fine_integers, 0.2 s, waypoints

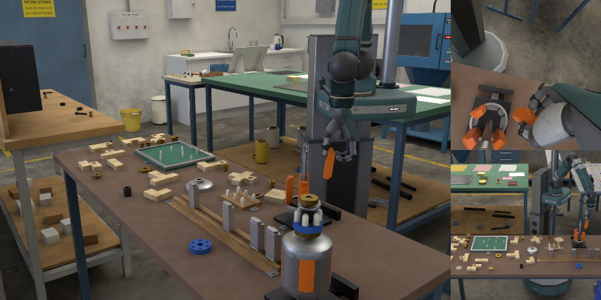R 453 -226 217, -1 -61 -80, 3 80 -61, 12, tips 18 52 119, 24 79 99, 4 80 104. Base. Camera 1526 -570 569, -95 7 -29, 8 100 -2
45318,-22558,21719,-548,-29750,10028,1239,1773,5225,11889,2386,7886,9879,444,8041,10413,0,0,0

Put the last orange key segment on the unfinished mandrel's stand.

44268,-21418,17811,-695,-29629,9966,0,1908,6289,11301,2368,7659,9871,449,7847,10398,-14,0,2
